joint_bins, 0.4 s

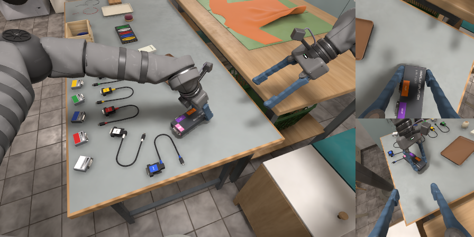R joints 65 51 -55 85 -105 107 -101, 557 -231 174, -9 62 -78, 99 14 0, 92. L joints 88 18 -107 95 -126 61 22, 571 -49 50, 29 -30 -91, -72 -69 0, 59. Camera 95 6 600, 62 5 -79, 7 -100 0

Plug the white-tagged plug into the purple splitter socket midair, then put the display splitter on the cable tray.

128 128 128 128 128 128 128 189 126 130 130 116 168 116 46 100
